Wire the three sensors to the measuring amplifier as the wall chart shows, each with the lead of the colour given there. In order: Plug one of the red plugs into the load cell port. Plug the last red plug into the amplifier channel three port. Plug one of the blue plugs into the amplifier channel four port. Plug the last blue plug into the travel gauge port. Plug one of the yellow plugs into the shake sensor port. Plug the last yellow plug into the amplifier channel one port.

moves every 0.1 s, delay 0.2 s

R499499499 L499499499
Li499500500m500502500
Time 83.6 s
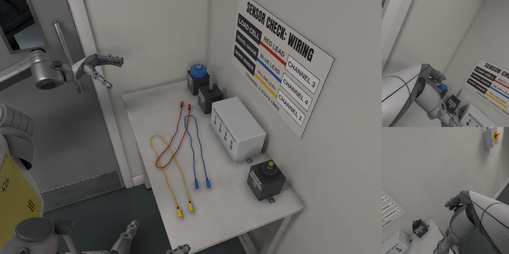C545 R484641310541550576587505450104t509490633i525612635m507613635r489613631e430568216 L430647468593535490482520404104t509510633i525388635m506387635r489387631e296658433

Li497500500m499521498r500511501
Li494500500m499547484r499545493
Li493500500m500558458r499563468
Lm501541454r500553443
Li497500500m501517467r501524450
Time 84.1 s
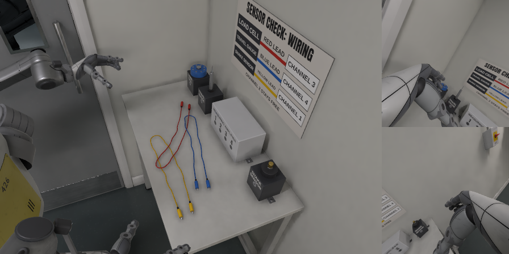C545 R484641310541550576587505450104t509490633i525612635m507613635r489613631e430568216 L430647468593535490482520404088t509510633i520388635m505424626r488419629e296658433

hold
Lm500501493r501500492
Lt500498501i500503501
L501501498499500500500t501494501i500507501
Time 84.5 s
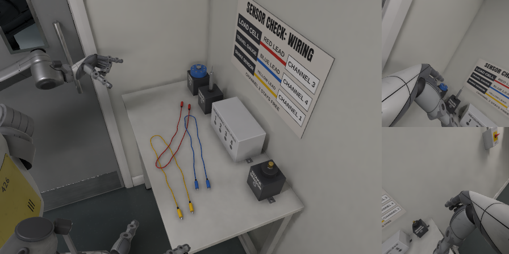C545 R484641310541550576587505450104t509490633i525612635m507613635r489613631e430568216 L430647468593535490482520404073t509510633i516388634m506453584r489457573e296658433

L504503496497500501500t501491501i500510501e506509505
L510507493494501502500t502490500i500510500e514520511
L517512490490502503500t501493500i500510500e524531517
L522517488486503504500i500510496e533537521
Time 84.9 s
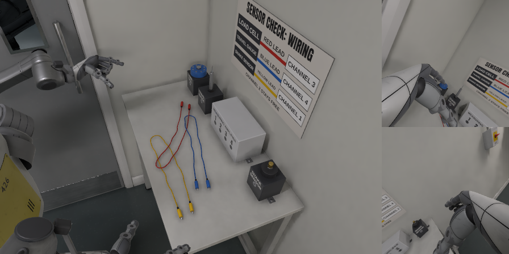C545 R484641310541550576587505450104t509490633i525612635m507613635r489613631e430568216 L431648467593536488482517403062t510504634i516397636m506453581r489457572e297660434

L526520485483503505500t501498499i500511493e537531525
L528521483482503506500t501494499i500510490e534515528
L528521482482503506500t502491496i500509492
L528522483483503506500t502490492i500509495
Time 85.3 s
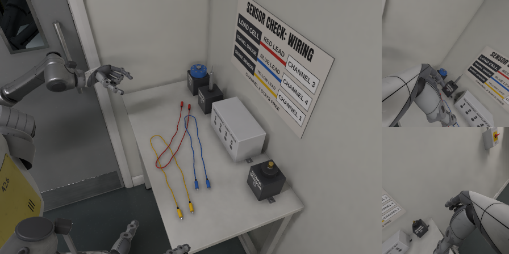C545 R484641310541550576587505450104t509490633i525612635m507613635r489613631e430568216 L441656461590537476477494403048t511497634i516412630m506453581r489457571e310674443

L528522483482503506500t503490490i501510498
L528522483482503506500t502490492i501510500
L528521483482503506500t502490496i501505500e528490525
L527521482482503506500t502492498i501505500
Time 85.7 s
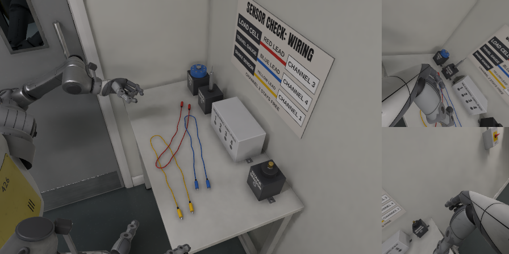C545 R484641310541550576587505450104t509490633i525612635m507613635r489613631e430568216 L454667454586536462474466410028t514483625i517424624m506453581r489457571e324676454

L527521482483503506500t501494500
L528522482483503506500t501495500
L528521482482503505500
R499500499 L527520482483503506500t501495500
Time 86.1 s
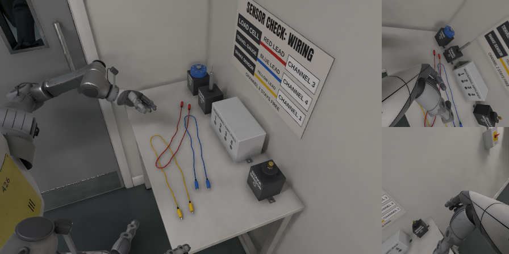C545 R484641310541550576587505450104t509490633i525612635m507613635r489613631e430568216 L467676446581531450475441424016t516474622i518430624m506453581r489457571e337675463

L527519483485503507500t500498499i500503499m500500499
L525516483490502511500t500495499i500506498m500500497r500499498
L522512484496500516500t500499500i500501500m500499500r500499500
L520509485501499518500i499498501
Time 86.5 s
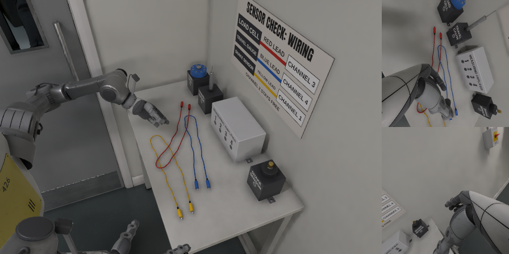C545 R484641310541550576587505450104t509490633i525612635m507613635r489613631e430568216 L479686438576525439479422441011t516470622i518431623m506454580r489457571e352678467

L519508485502500519500r500500501
L519506484502500520500i500499500m500500501
L519505484502500520500
L518504490503500519500
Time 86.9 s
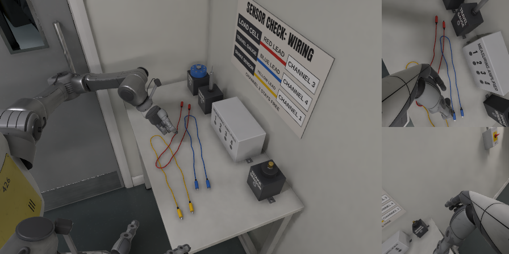C545 R484641310541550576586505450104t509490633i525612635m507613635r489613631e430568216 L488691431566544440501419442011t517468622i518430624m507453580r489456571e373669475

L517503500503500519500e552492496
L512502511502500519500
L506503519502499519500
L501504526505496516500
